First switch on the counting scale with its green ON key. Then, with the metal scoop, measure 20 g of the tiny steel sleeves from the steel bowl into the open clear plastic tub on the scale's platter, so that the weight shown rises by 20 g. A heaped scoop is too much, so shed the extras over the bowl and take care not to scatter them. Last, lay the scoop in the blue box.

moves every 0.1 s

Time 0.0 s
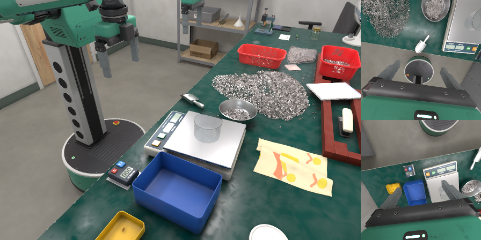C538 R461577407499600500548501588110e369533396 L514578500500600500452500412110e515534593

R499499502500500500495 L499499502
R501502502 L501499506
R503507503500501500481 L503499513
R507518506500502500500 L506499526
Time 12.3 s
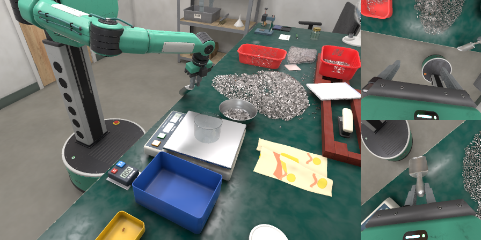C538 R517640493488597519583500556022e443565441 L535578584500600501452500412110e495544665

R499498500500500500490
R499493499499501500490
R499485498499503500500
R500472496500507500500
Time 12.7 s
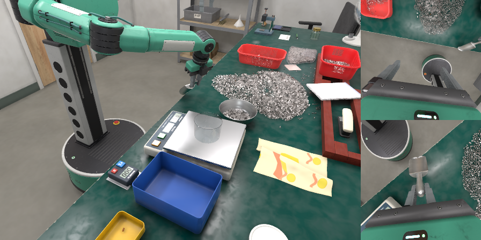C538 R518638493488598518584500554021e443564441 L535578584500600501452500412110e495544665

R501461495500510500500
R503453492499516500500
R505451490498523501500
R507462486498531502500
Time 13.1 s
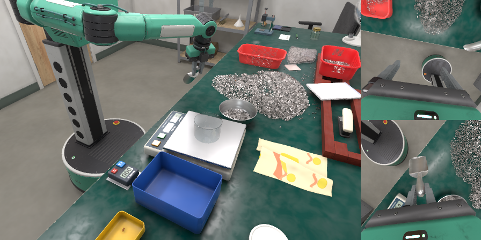C538 R519622490492598519593501538021e441554437 L535578584500600501452500412110e495544665

R509477483497536502500
R510488481497539502500
R511492480498539502500
R510495480498539503500e500492501
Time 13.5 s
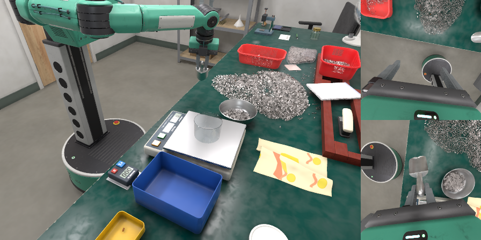C538 R524614483498598517599504486021e439549435 L535578584500600501452500412110e495544665

R509496481498540503500e501492502
R509496482499540504500e501495503
R509498481500540504500e501498503
R509498480500540504500
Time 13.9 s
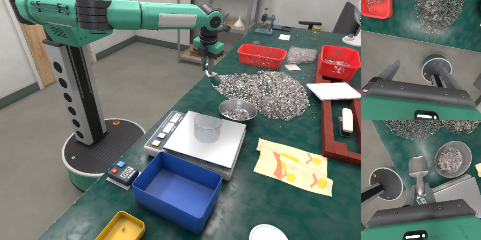C538 R529612475503599514570508429021e439546435 L535578584500600501452500412110e495544665

R509499481500539503500
R509499482501539503500
R508500482501539503500
R507502483502536503500
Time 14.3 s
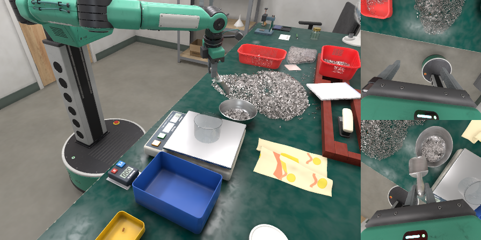C538 R533613468505599513526511404021e440545436 L535578584500600501452500412110e495544665

R507503485502531502500
R505503490502522502500
R502501494501513501500
R500499497500506500500
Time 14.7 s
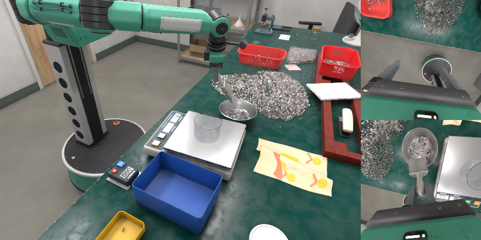C538 R536614462507599512485513402021e441547437 L535578584500600501452500412110e495544665

hold
hold
R498499500
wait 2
R499500500499499500500
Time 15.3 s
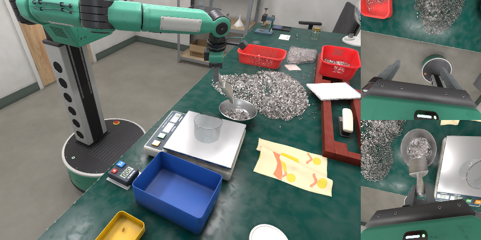C538 R536614462507599512484513402021e441546437 L535578584500600501452500412110e495544665

R499502499497497501500
R500505499495494502500
R502509498494492502500
R502517499494492502500
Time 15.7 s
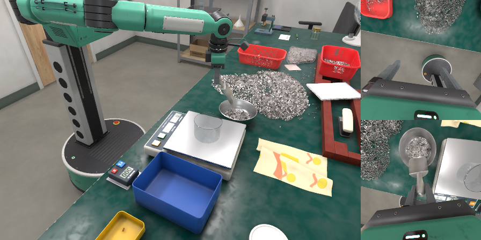C538 R537616462505600507489508401021e443547441 L535578584500600501452500412110e495544665

R500524499495494502500
R499528500
R499527499
R500525499500500499500
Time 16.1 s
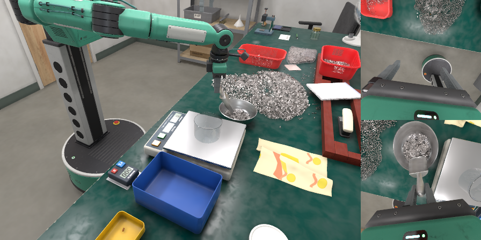C538 R538628461501600502496502400021e446554445 L535578584500600501452500412110e495544665

R504521499500500498500
R509515500500500497500
R515510500500500496500
R518508500500500495500
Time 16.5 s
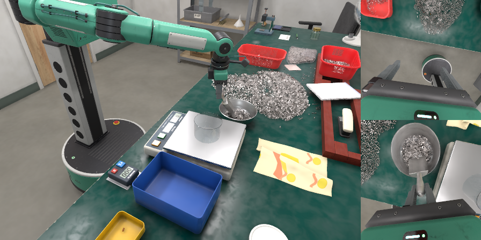C538 R541634461505600502496502400022e448558449 L534578584500600501452500412110e495544665

R518507499500500494500
R516506499500500494500
R514505499500500494500
R511504500499500494500
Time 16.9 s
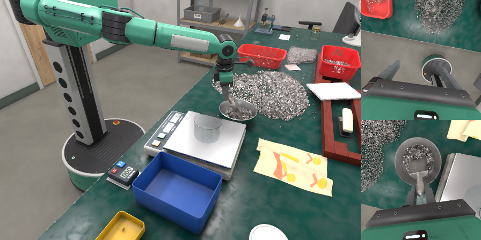C538 R548635461513599502497502400022e450561454 L534578584500600501452500412110e496544665

R508503500500500494500
R501501499500501493500
R494500500500500491500
R489497500500500490500
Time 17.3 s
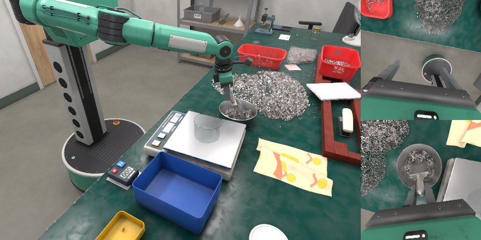C538 R550636461523597501497502400022e447559447 L535578584500600501452500412110e496544665

R488491500500500490500
R489483500500500491500e485482476
R489480501500500491500
R491477501500500490500
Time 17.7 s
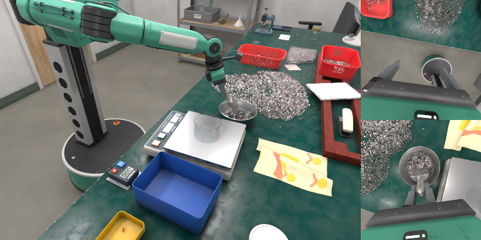C538 R546632461534594501497502400022e440552435 L535578584500600501452500412110e495545665

R493477500500500490500
R496480499501500491500
R497486500501500494500
R498492500500500497500
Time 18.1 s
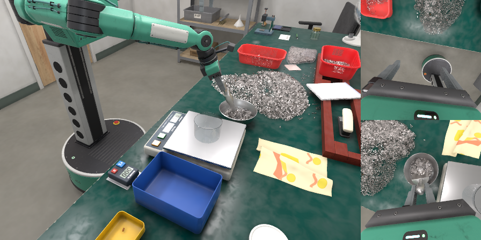C538 R544624461546589502497504400022e435546429 L534578584500600501452500412110e495545665

hold
hold
hold
hold
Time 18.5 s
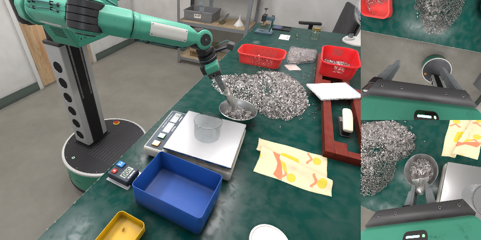C538 R544623461547588501497503400021e434546429 L535578584500600501452500412110e495545665

R497499500502502498500
R496500499505505496500
R494503498508509493500
R492505497511512490500
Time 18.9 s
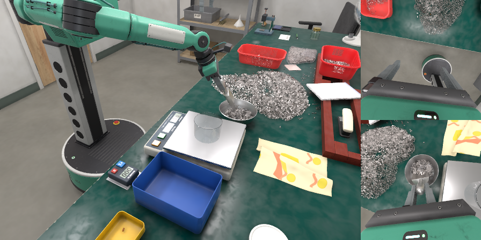C538 R543624461552586503490510401021e432547426 L535578584500600501452500412110e495545665

R491506498512514488500
R491506499512515487500
R491508502513516487500
R491509504515517487500
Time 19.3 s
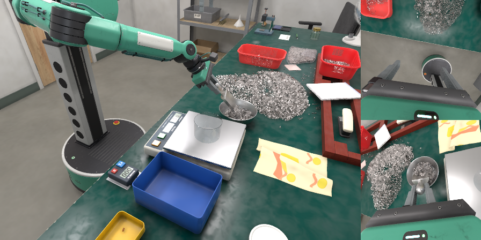C538 R540627461567574505473530408022e425552419 L534578584500600501452500412110e495545665

R495504503524523491500
R498499501529525496500e488533493
R499498499507506499500
R498500500480484500500
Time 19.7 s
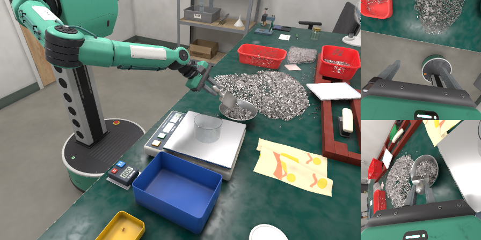C538 R539629462574567506454556431022e421562415 L535578584500600501452500412110e495544665

R498499500478483500500
hold
R498499499
hold
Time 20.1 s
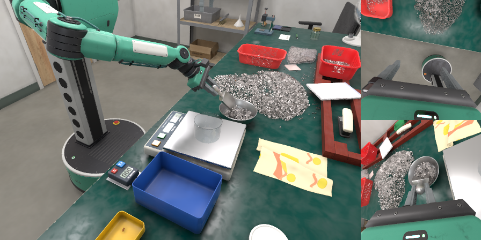C538 R539629462572569504468538413022e422558416 L535578584500600501452500412110e495545665

hold
hold
R497495499499499499500
R496490498497498498500e498494498
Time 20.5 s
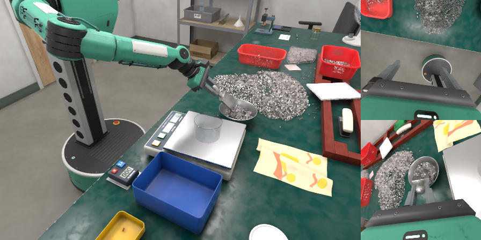C538 R538629462573569504469538413021e422558416 L535578584500600501452500412110e495545665

R493483497495496496500e494489495
R490476496493495494500
R488469493491494493500
R485469491490494492500
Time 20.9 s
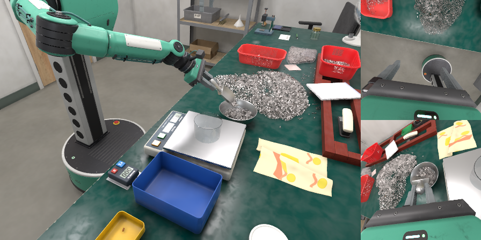C538 R536621460576564503476533409021e417553412 L535578584500600501452500412110e495544665

R484468488491494492500e479488486
R481471483493495494500e477486486
R477473476494497495500e471485484
R472477471495498496500e464487482
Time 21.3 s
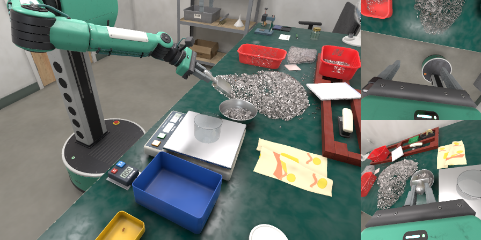C538 R528608453582557501486522404022e406548406 L535578584500600501452500412110e495544665

R469479466e462488483
R468484464500501499500e461487485
R469488463502503501500
R470493463503503502500
